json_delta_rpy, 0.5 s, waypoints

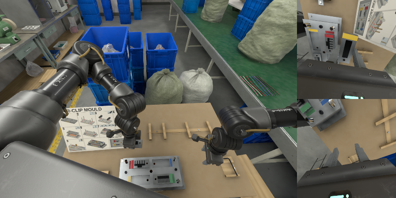R 366 -190 183, 0 0 -100, 100 9 0, 52. L 324 165 194, 0 0 -100, 97 23 1, 40. Base. Camera 125 22 799, 63 19 -76, 29 -96 0

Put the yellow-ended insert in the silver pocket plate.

{"right": {"position": {"x": 0.0, "y": 0.4, "z": 0.2}, "rotation": {"roll": 0.0, "pitch": -0.1, "yaw": 0.0}}, "left": {"position": {"x": -9.8, "y": -10.9, "z": -8.6}, "grip": 0.00}, "base": {"forward": 0.1, "left": 0.0, "turn_left": 0.0}}
